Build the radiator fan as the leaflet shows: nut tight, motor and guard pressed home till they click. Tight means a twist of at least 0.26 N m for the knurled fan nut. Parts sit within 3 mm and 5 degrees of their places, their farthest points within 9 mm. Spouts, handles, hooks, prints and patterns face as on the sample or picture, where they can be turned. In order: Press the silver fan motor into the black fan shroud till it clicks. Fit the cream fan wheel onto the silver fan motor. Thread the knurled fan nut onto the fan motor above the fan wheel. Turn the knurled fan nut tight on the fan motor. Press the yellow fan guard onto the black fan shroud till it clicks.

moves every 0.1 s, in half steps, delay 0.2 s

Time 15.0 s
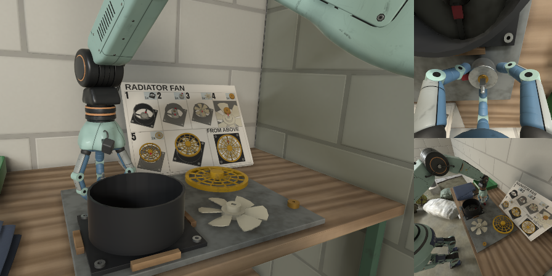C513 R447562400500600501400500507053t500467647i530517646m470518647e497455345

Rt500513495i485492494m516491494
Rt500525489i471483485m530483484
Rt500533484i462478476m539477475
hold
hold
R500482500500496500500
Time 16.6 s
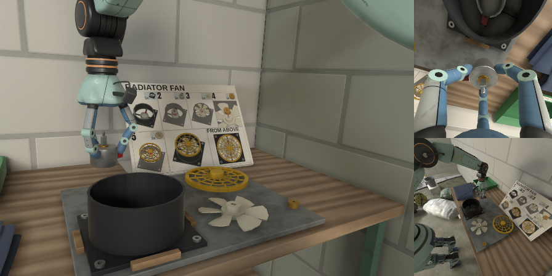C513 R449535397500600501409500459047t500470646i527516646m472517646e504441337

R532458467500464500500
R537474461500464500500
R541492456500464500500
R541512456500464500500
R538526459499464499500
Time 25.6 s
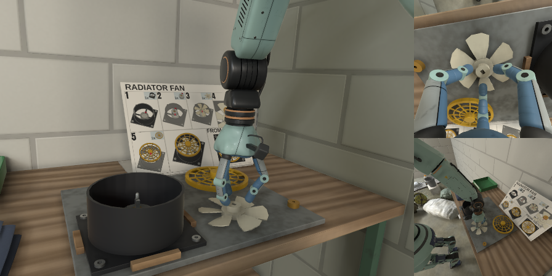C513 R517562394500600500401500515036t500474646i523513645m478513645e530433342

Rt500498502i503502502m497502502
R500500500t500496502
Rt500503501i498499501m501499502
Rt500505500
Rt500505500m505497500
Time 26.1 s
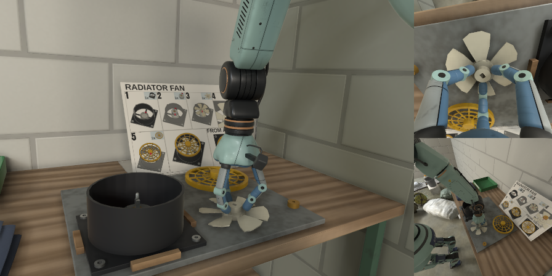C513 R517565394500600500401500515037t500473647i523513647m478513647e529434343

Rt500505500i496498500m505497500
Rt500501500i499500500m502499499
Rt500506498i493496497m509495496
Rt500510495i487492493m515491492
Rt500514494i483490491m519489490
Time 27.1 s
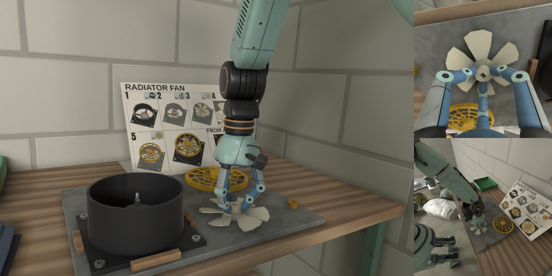C513 R517564394500600500401500515028t500479646i519511646m480511647e529434343

Rt500500501i499500500m500499500
Rt500498500i502501500m498501500
Rt500496500i503502500m496502500
Rt500496500i504502500m496503500
Rt500497500m496503500
Rt500498500m498501499
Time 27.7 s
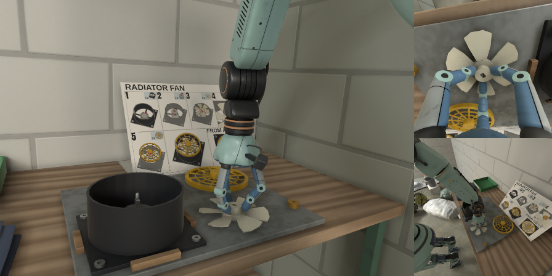C513 R517565394500600500401500515033t500475647i521513646m478512648e529434343

Ri501500500
Rm500500499
R500498500
R500496500t500505500i496497500m504498500
hold
Rt500505500
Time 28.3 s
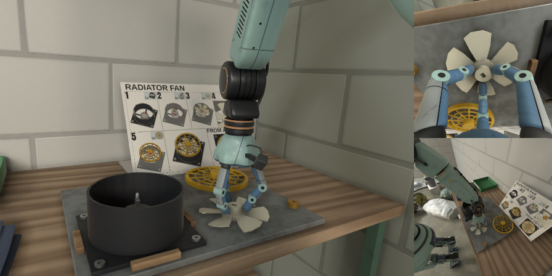C513 R517564394500600500401500515039t500473647i523514646m476514646e529433343

Rt500505500i496498500m504497500
Rt500501500i499500500m504497500
Rm504497500
Ri501500500m505498500
Rt500503499i498498499m502500499
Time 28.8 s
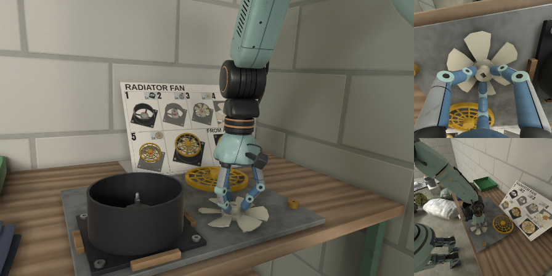C513 R517564394500600500401500515028t500478647i519512647m481510647e529433343

Rt500508497i492495496m507497496
Rt500512495i486492493m511493493
Rt500510496i487492494m510493495
hold
Ri489493495
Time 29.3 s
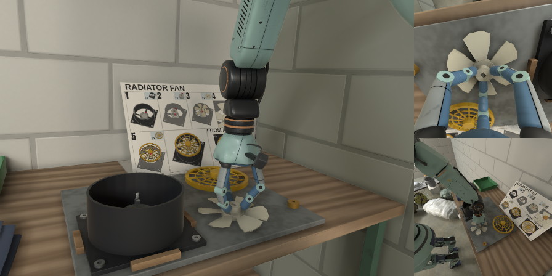C513 R517564394500600500401500515024t500480646i519511646m484510646e529433343

hold
hold
R500480500501504501500
R497454500501506501500
R494428497500512500500
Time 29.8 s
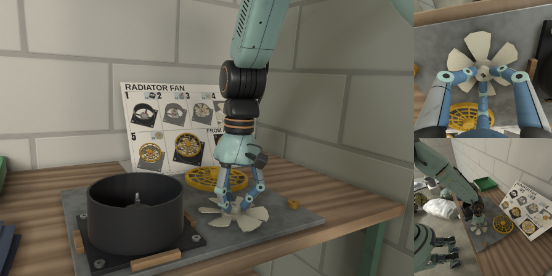C513 R517564394500600500401500515024t500480646i518511646m484509646e530433342

R487412496499516499500
R477404492499518499500t500510496i489492495m511493495
R468402487499520499500t500512495i487491494m512492494
R454410479499520499500t500513495i486490493m514491493
R438424472499520499500t500514494i485490492m514491492
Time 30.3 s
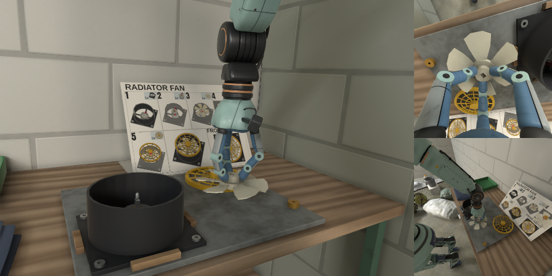C513 R513542393500600500404500528024t500480646i518511646m484509646e532423328

R423446465499520499500
R413468462499520499500
R410494459497520500500
R408514457499520501500
R414532460499520501500
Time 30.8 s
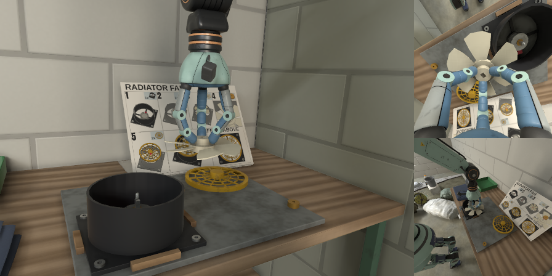C513 R494527384502600499411502546024t500480647i518511646m484509646e528420320

R421544461500518500500
R440550471500516500500
R458550480499512501500
R477540489499508501500
R490528496t500512495i488490494m511492494
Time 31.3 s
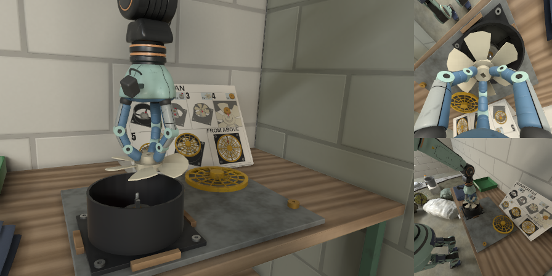C513 R474537374502600499420502560024t500480647i518511646m484509646e518424323

R497514497t500510496i490492495m509493495
hold
hold
hold
R500502500500502500500
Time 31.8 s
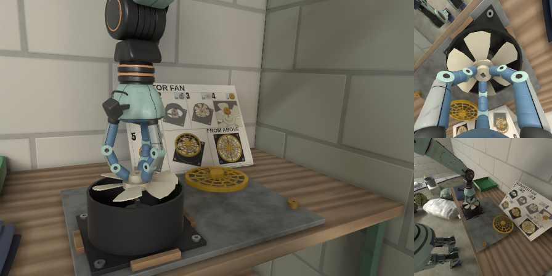C513 R471542373501600498422502562024t500479647i518511646m484509646e517426325

R499506501
R499508501
R499510501
R500510500
R500510500
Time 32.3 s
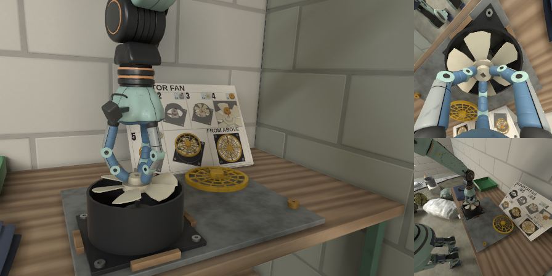C513 R471543374501600498422502563024t500479647i518511646m484509646e516426326

R500510500
R500512500
R500512500
R500510500
R500510500
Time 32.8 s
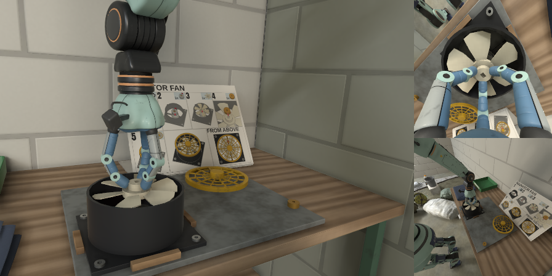C513 R471546374501600498422502563024t500480647i518511646m484509646e515428327

R500510500
R500510500
R500510500
R500512500
R500512500
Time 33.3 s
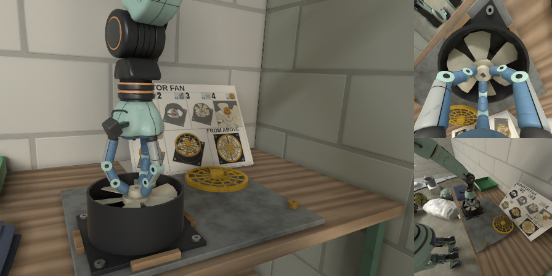C513 R471549374501600498422502563024t500480647i518511646m484509646e514429328

R500510500m508493495
R500510500
R500510500
R500510500
R501508499
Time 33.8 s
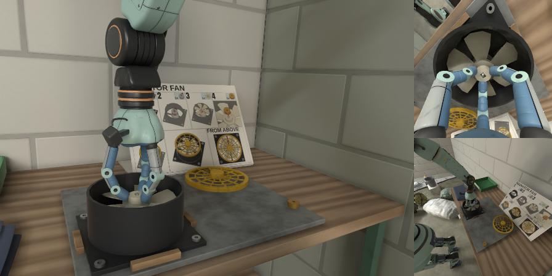C513 R471552374501600498422502563024t500480647i518511646m483509646e513430329

hold
Rt500512495i489491495m510492495
Rt501513494i488489493m512491494
Rt501514493i486488492m513490493
Rt500507497i493494497m507495497
R500502500t500500501i500500501m499500500
R500500500t500498500i502501500m498501500
Rt500496500i504502500m496502500
Rt500493499i506503499m494504500
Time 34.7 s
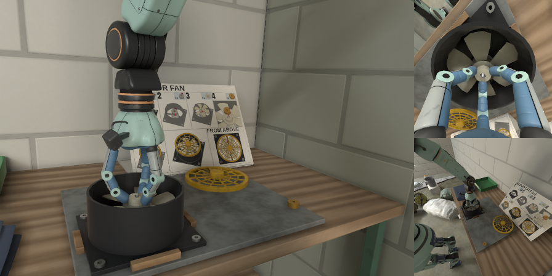C513 R471553374501600498422502563027t500478647i519512647m482510646e513430329

Rt500493499i507503500m494504500
Rt500496500i504501501
R500496500
R500478500499494501500
R504454501499488501500i499500500m500500501
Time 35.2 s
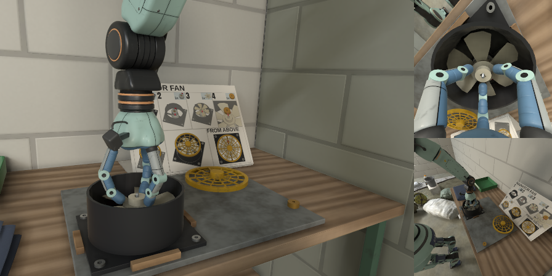C513 R471553374501600498422502563041t500471646i526514647m476514646e513430329

R511428505500478500500
R520412508500470500500
R537412516500466500500
R554420524500464500500
R573440530500464500500
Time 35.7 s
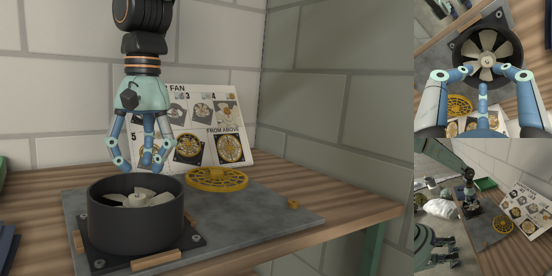C513 R476534375501600498410502544041t500471647i525515647m476514647e521422322

R587462536500464500500
R596486538500462500500
R596504538500462500500
R596518538500464500500
R594528537500464500500
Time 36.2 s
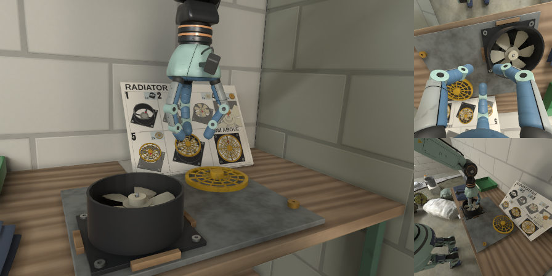C513 R499525385500600499401500511041t500471647i525515647m476514647e531418319

R592536537501462499500
R589542537501462499500
R586548534500464500500
R586552534500464500500
R584556533503464500500
